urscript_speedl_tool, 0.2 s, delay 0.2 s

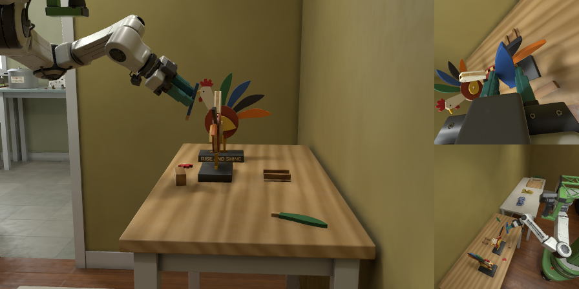R -78 119 1315, 75 60 28, -18 59 -79, 31. Base. Camera 1175, 0 19 98, 100 0 0

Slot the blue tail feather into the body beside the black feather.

speedl(in_tool([-0.044, -0.067, 0.085, 0.27, 0.49, 0.00]), a=5)
rq_move(255)
set_base([0.000, 0.000, 0.00])
